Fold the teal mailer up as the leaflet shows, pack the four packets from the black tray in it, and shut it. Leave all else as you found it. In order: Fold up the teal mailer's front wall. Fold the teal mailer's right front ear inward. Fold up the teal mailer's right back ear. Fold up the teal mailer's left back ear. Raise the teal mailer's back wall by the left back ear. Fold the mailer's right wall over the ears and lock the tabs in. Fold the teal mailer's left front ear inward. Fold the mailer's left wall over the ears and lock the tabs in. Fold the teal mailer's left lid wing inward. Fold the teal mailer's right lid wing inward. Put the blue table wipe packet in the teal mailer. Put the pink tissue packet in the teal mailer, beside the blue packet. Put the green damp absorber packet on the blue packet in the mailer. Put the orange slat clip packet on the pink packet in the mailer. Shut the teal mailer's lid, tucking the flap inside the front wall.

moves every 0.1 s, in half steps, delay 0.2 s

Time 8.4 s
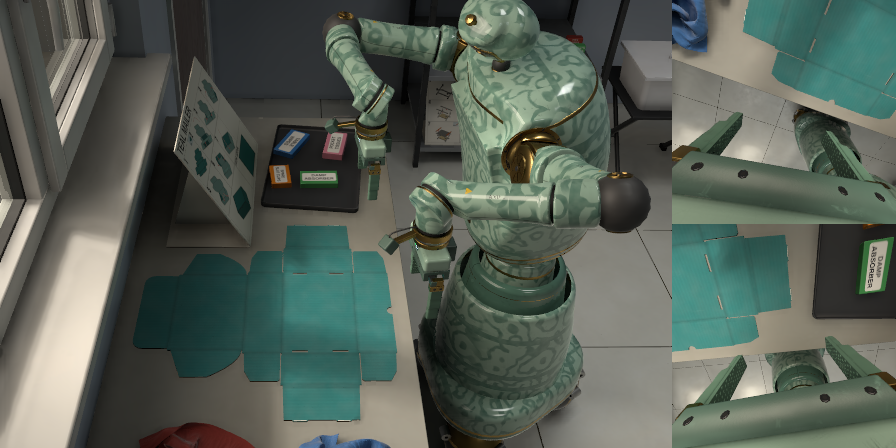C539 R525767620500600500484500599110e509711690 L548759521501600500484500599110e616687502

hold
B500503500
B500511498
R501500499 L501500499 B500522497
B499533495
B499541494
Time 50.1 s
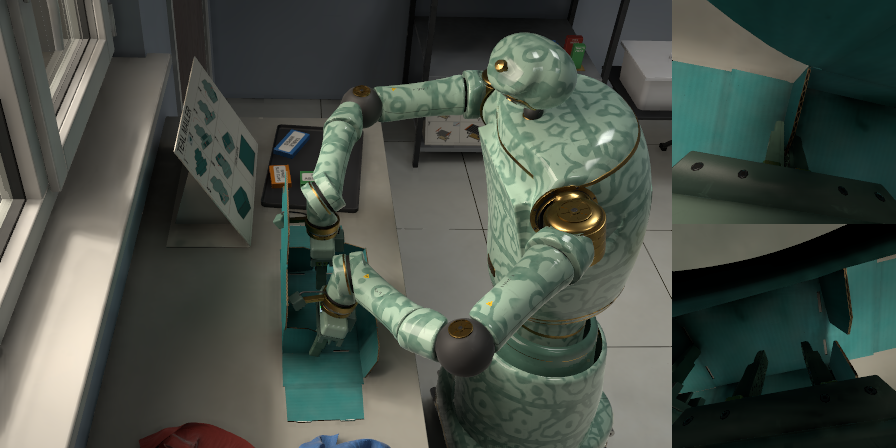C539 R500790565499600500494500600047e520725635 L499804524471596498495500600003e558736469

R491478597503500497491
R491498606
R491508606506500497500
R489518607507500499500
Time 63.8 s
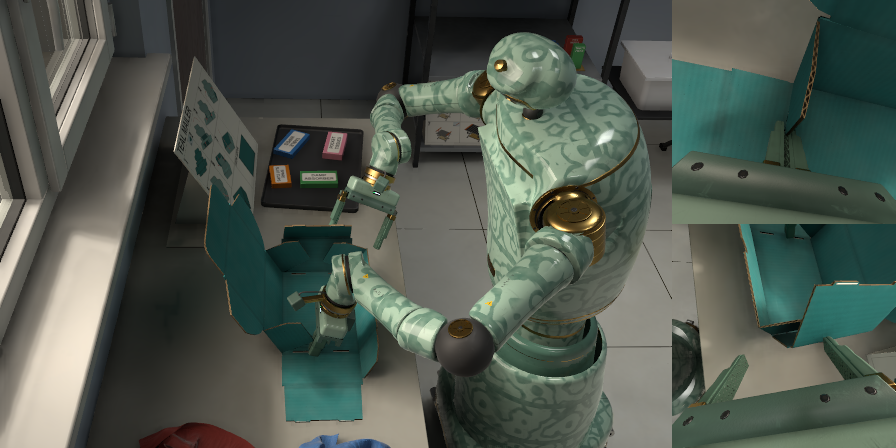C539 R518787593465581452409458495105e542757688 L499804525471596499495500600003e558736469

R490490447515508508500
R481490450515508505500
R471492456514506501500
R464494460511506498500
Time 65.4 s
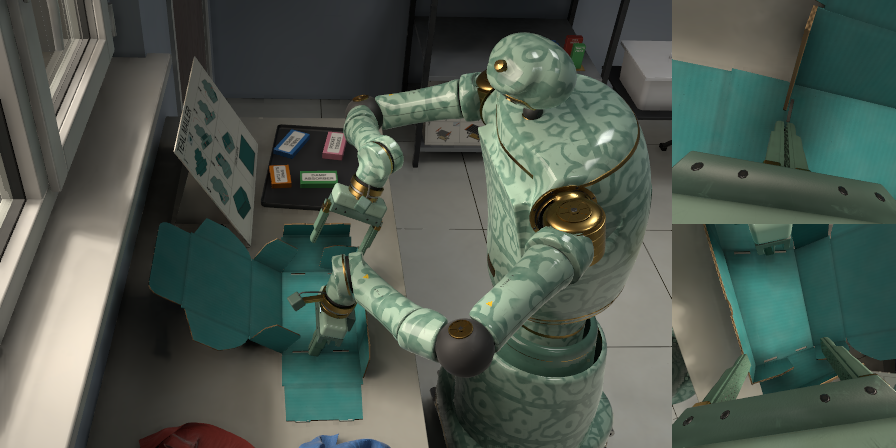C539 R508776573462590477408460495098e523744655 L499804525471596499495500600003e558736468

R475514463521504467500e495476420
R472534458521504470500e503496411
R480568467515502478500
R489596483508500488500
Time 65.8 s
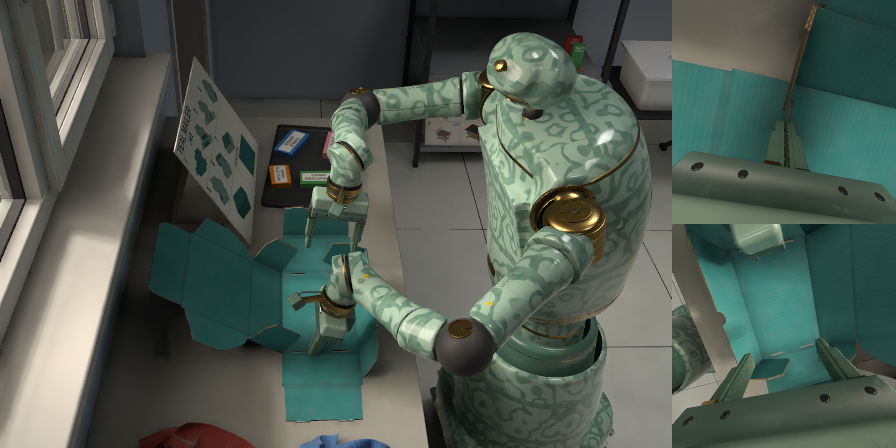C539 R504773568488599492401488494085e520735642 L499804525471596499495500600003e558736469

R496606493503500494500
R499598496
R500576497
R499558499
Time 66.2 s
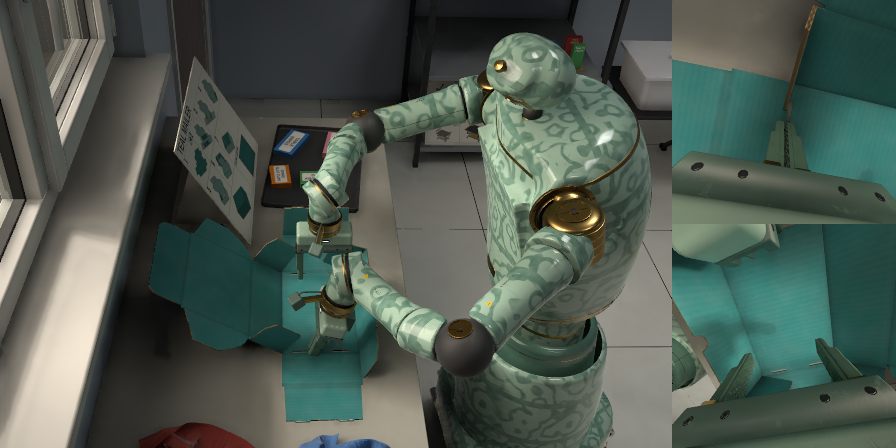C539 R502788564500600500400500495085e523743632 L499804525471596499495500600003e558736469

R499542499
R500534500 L501520499
R500522500 L503498497
L503470497500500497537
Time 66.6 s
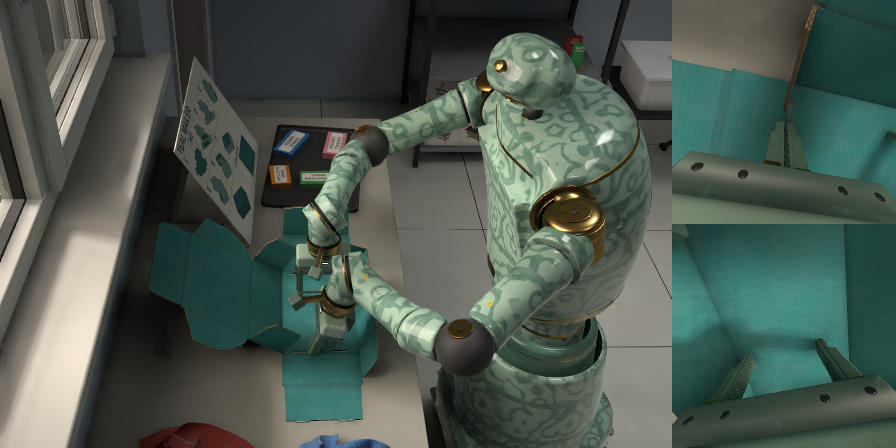C539 R501803564500600500400500495084e526751631 L499804525471596499495500600003e558736469

L497434497500498497500
L492416497500498494500
L479422495
L464436493500500494500
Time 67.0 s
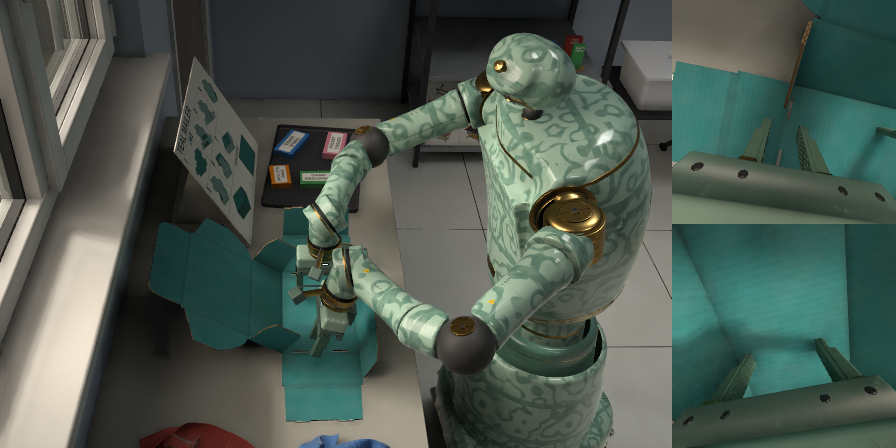C539 R501803563500600500400500495084e526751631 L499797524472596498495500600040e558733468

L449460492500500494500
L447480492500500494500
L465494494
hold
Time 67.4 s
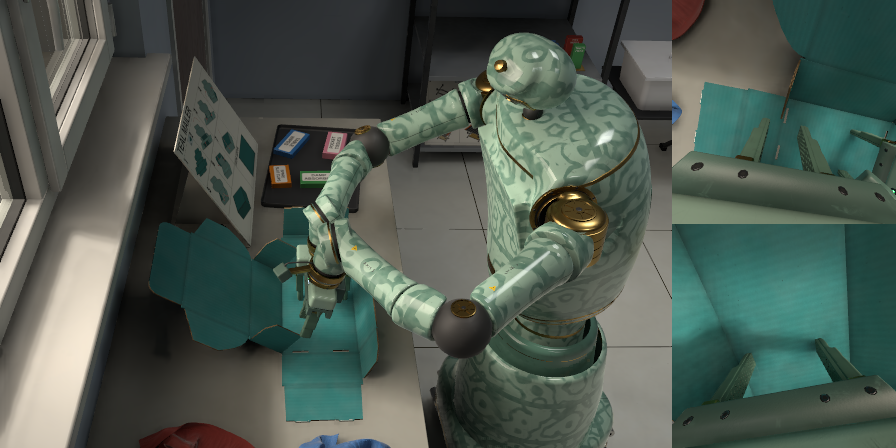C539 R501803563500600500400500495084e526751631 L494785523475597499494500600040e555726470

L496502498
hold
L497506500500500500496
L490518501
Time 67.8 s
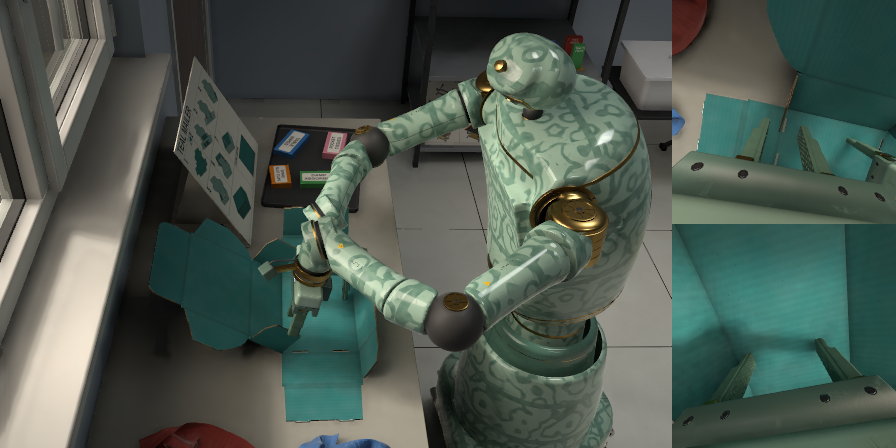C539 R501803563500600500400500495084e526751631 L488783522477597498494500600040e553726472

L480532502500500500496
L477536505
L480528505500500500496
L487518504
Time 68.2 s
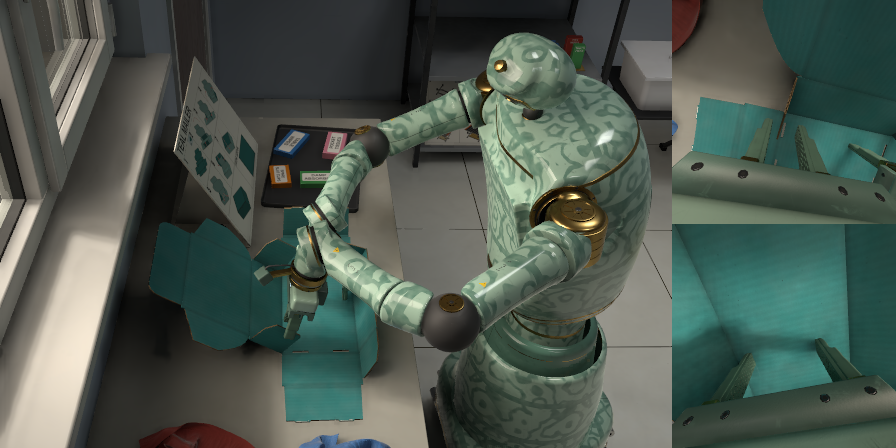C539 R501803563500600500400500495084e526751631 L486787523477597498494500600033e551727473

L496508501500500500496
hold
L499500499500500500496
hold
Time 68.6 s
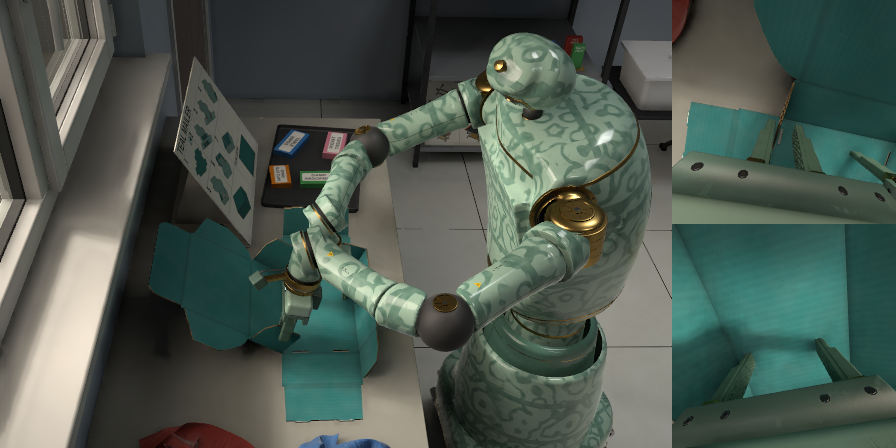C539 R501803563500600500400500495084e526751631 L484790524477597498494500600025e550730476

L497502500500500500496
hold
L499502499500500500496
hold
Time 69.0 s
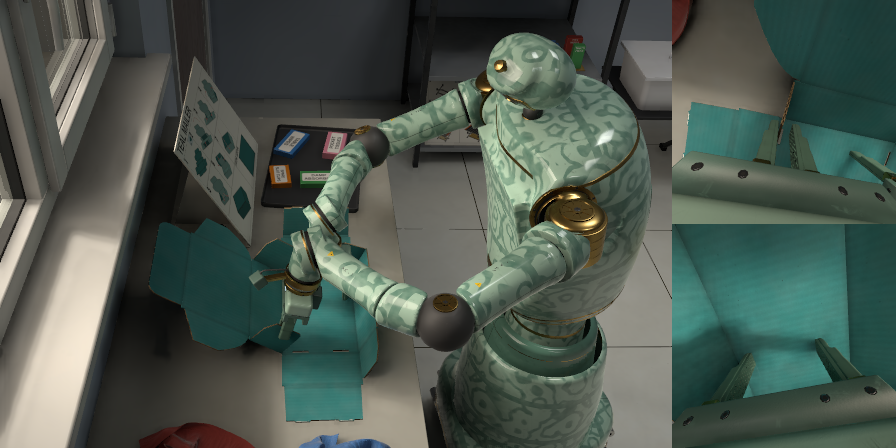C539 R501803563500600500400500495084e526751631 L484790524477597498494500600017e550730476

L499502499501500499497
hold
L497502500500500500497
hold
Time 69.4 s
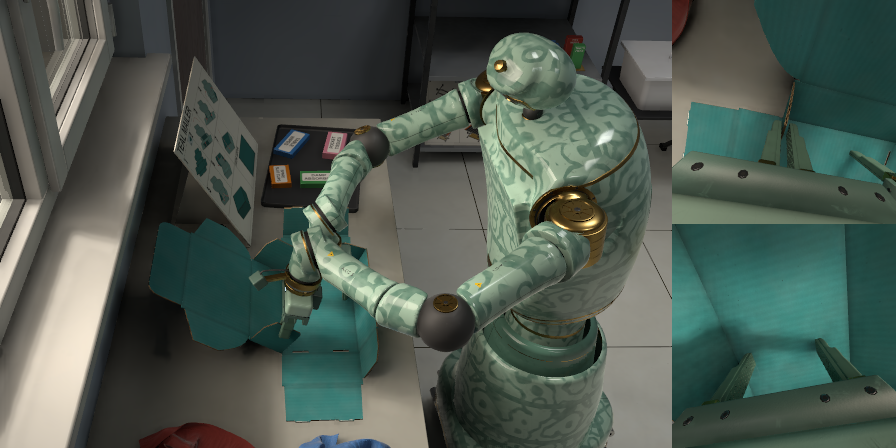C539 R501803563500600500400500495084e526751631 L484790523478597499494500600009e550730475

L500502500500500500497
L513506502500500506500
L527510503499500511500
L538520503499500514505
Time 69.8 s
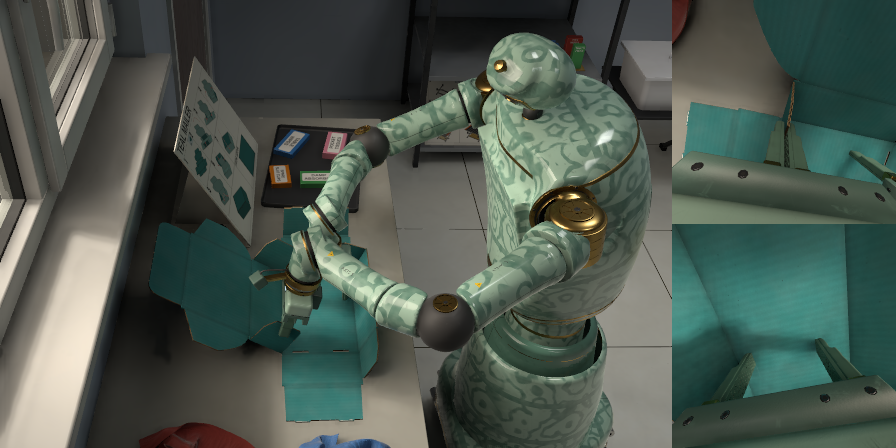C539 R501803563500600500400500495084e526751631 L484790524477597499495500600002e550730475

L542530505501500510500
L541540503501500504500
L535546503
L528550501
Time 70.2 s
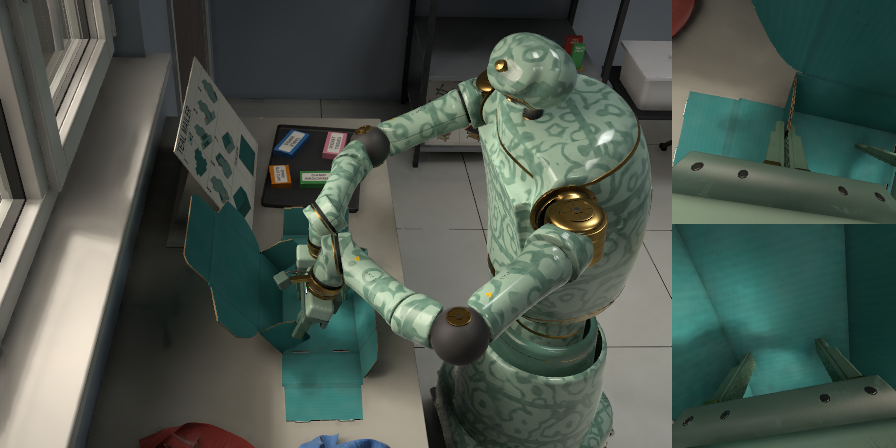C539 R501803563500600500400500495084e526751631 L490792524466594498495501600003e555732470

L521550500502500493500
L517550501502500490500
L511546501502500487500
L506542500e495508507
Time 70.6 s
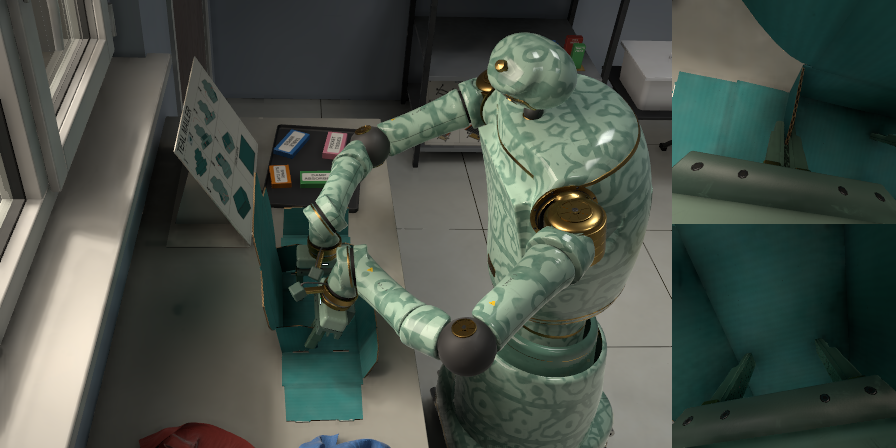C539 R501803563500600500400500495084e526751631 L496799525465594498495500600003e558735468

L501542499
L497530500
hold
hold
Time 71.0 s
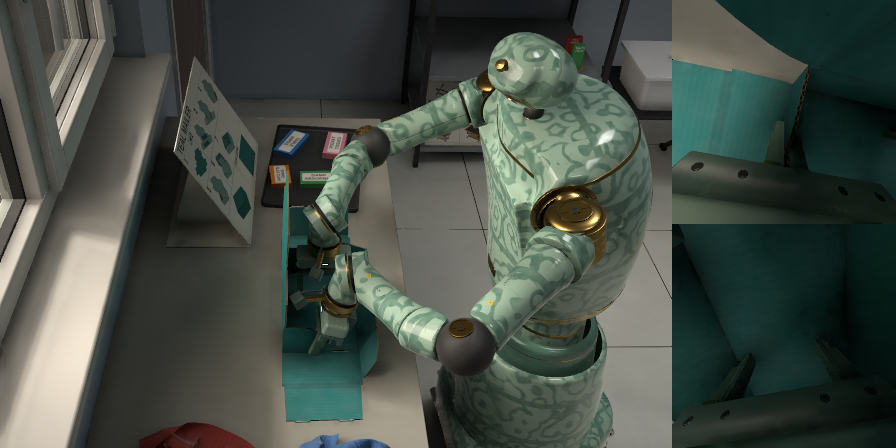C539 R501803563500600500400500495084e526751631 L498804525469595498495500600003e558736469

R500484500
R501444501499500499508
R507408505494500500500
R518398514492498500506
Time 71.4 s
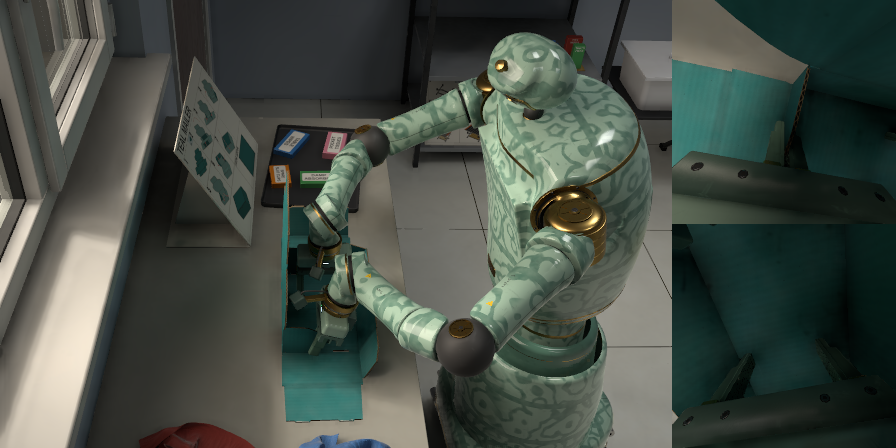C539 R502800563500600500400500495085e526751631 L498804525469595498495500600003e558736469

R520402528489500499500e482456554
R522408542484500501504
R523422561481500503500
R525432575480500505500
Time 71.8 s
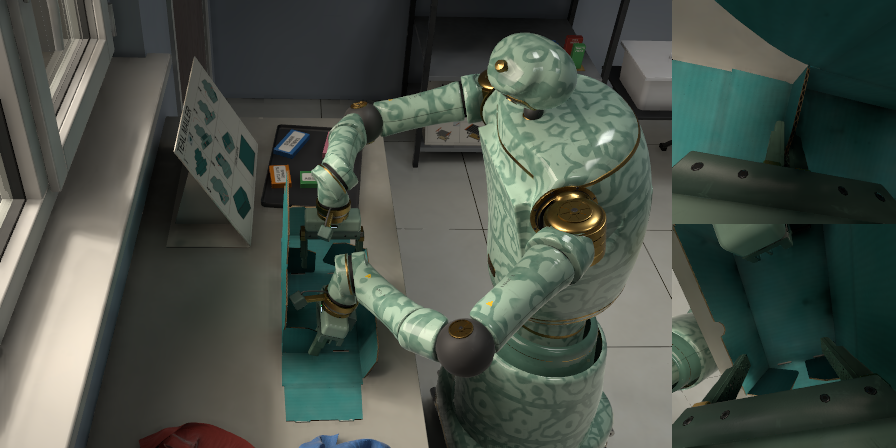C539 R506780568499600493400499495103e521741639 L498804525469595498495500600003e558736469

R521450586479498503500
R518464594477498502500
R511480601479498503500e548528624
R508492604479498503500e564538623
